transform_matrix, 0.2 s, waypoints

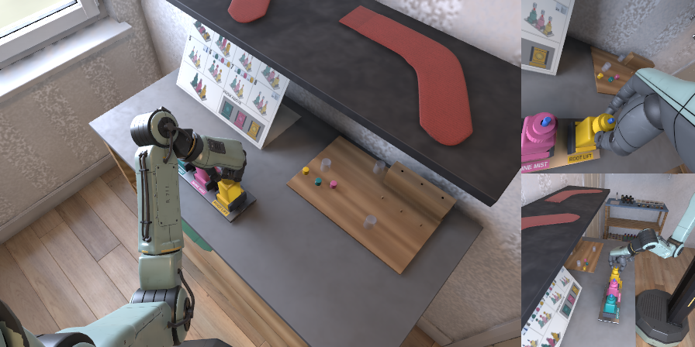R 435 372 136, 0 0 -100, 94 -35 0, 16, tips 20 32 148, 20 80 150, 8 54 76, -13 52 67. Base. Camera 237 -91 888, 30 46 -83, 83 -56 -1
matrix: 0.349 0.937 0.002 0.435 0.937 -0.349 0.002 0.372 0.002 0.001 -1.000 0.136; gripper: 0.016; thumb: 0.020 0.032 0.148; index: 0.020 0.080 0.150; middle: 0.008 0.054 0.076; ring: -0.013 0.052 0.067
base: 0.000 0.000 0.000

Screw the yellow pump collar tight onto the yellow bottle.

matrix: 0.346 0.938 0.000 0.435 0.938 -0.346 0.002 0.372 0.001 -0.001 -1.000 0.136; gripper: 0.001; thumb: 0.021 0.040 0.147; index: 0.021 0.073 0.149
